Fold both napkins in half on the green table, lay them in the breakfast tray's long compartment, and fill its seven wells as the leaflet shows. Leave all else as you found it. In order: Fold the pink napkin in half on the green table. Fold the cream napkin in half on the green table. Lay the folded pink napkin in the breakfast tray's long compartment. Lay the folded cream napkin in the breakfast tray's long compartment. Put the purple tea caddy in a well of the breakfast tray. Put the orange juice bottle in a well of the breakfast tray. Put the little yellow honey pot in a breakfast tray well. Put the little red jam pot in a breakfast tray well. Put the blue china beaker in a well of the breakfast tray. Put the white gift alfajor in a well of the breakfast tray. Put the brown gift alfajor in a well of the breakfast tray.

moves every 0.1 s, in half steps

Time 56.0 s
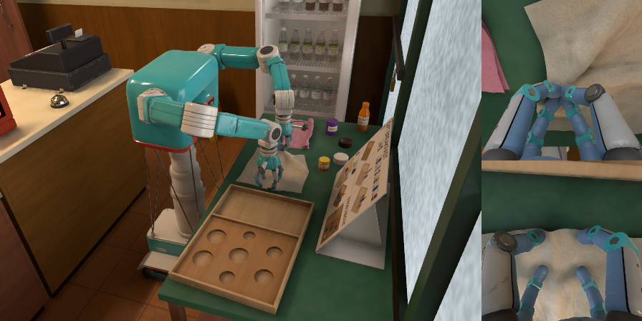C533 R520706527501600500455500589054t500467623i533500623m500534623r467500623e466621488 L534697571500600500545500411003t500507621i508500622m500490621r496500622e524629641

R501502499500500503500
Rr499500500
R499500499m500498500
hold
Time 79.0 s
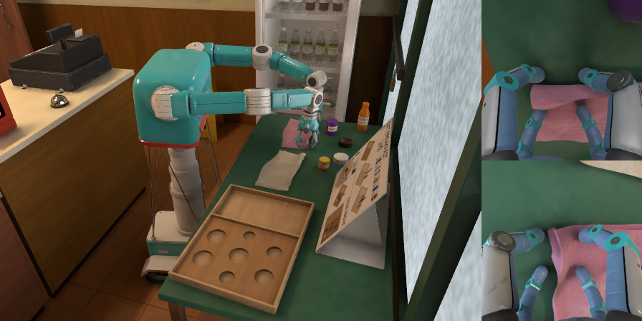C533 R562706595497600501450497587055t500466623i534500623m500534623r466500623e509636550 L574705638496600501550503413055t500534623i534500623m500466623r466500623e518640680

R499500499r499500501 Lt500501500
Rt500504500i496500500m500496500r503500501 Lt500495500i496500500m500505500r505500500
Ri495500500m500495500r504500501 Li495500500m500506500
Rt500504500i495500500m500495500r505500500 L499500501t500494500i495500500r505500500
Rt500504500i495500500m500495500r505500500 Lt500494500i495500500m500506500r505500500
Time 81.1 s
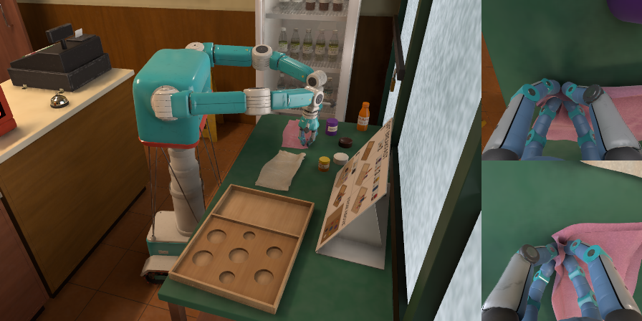C533 R563706595496600501450497587006t500491624i511500625m500511625r482500624e509636551 L574705638496600501550503413005t500510624i512500625m500491624r489500625e518640680

Rt500507499r506500499 Li497500498m500509501
Rt500503499r506500500 Lt500496498i493500497m500509499r507500497
Rr505500500 Lt500492496i486500492m500511491r514500493
Rr506500499 Lt500488493i479500488m500516485r519500489
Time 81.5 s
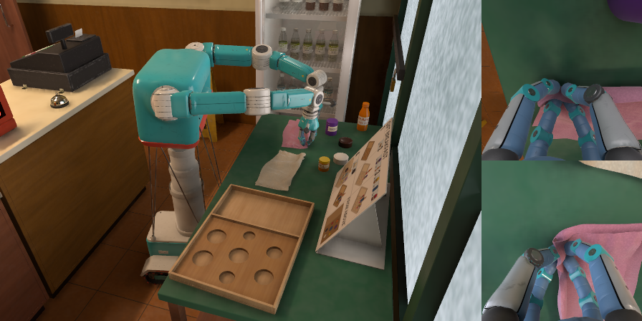C533 R563706595496600501450497587005t500493625i512500624m500511624r486500624e509636551 L574705639496600502550503414001t500508623i512500625m500494627r489500624e518639680

Rt500504498i497500498m500497498r503500498 L499506499499500501500t500487493i478500487m500518485r521500488
Rt500508496i490500495m500491495r509500495 Lt500488493
Rt500512494i484500492m500485492r515500492 Li479500488m500518488r520500488
Rt500514492i480500489m500482490r518500490
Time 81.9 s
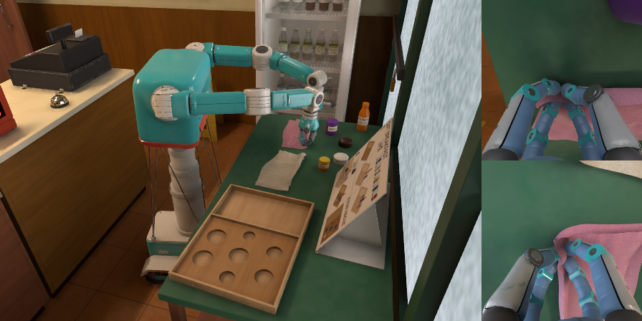C533 R563706595496600501450497587002t500495624i512500624m500510623r488500623e509636551 L574705638496600501550503414000t500508623i511500624m500494624r490500624e518640680

hold
R497502500i481500489
hold
hold
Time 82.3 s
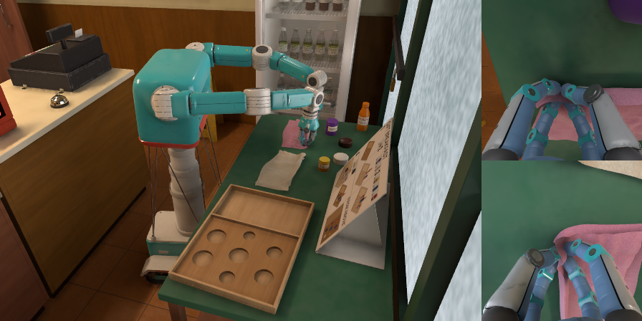C533 R563706595496600501450497587001t500495624i511500624m500509623r489500623e509636551 L574705638496600501550503414000t500508623i511500624m500494624r490500624e518640680

hold
R497494500 L497494500
R497484500 L497484500
R497470500 L497470500
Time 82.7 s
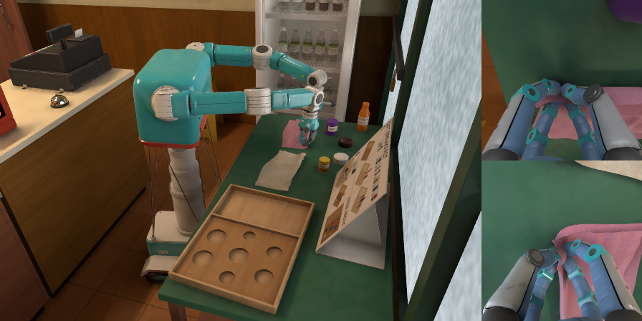C533 R562705595495600501450497587000t500495624i511500624m500508622r489500623e509636550 L574704638496600501550503413000t500508623i511500624m500494624r490500624e518639680

R497458500 L497458500
R499462501 L497462500
R499474501 L500474500
L500486500
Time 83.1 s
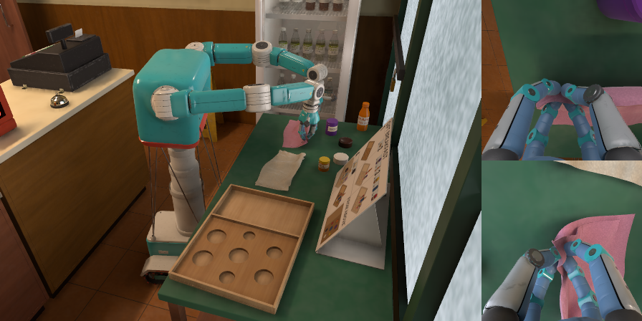C533 R562698595496600501450497587000t500495624i511500624m500508622r489500623e509632550 L574697638496600501550503413000t500508623i511500624m500494624r490500624e518635681

R499494499
hold
hold
hold
